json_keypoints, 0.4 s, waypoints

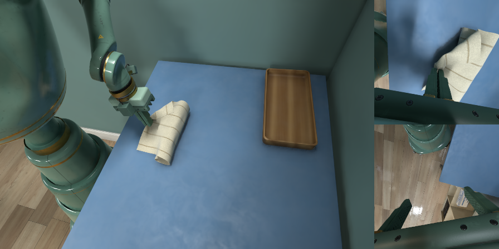R 348 11 262, 0 0 -100, 0 100 0, 110. L 53 311 49, 12 20 -97, 49 84 23, 2. Base. Camera 509 384 593, -60 6 -80, 23 97 -11
{"right": {"points": [347.8, 11.4, 382.4, 347.8, -53.5, 262.4, 347.8, 76.5, 262.5]}, "left": {"points": [38.8, 287.0, 165.9, 58.4, 320.3, 51.7, 47.7, 302.0, 46.6]}, "base": [0.0, 0.0, 0.000]}

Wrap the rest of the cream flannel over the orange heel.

{"right": {"points": [348.1, 11.7, 382.3, 348.0, -53.2, 262.3, 348.1, 76.8, 262.3]}, "left": {"points": [34.8, 279.0, 139.7, 52.4, 309.7, 23.6, 33.9, 278.3, 18.4]}}
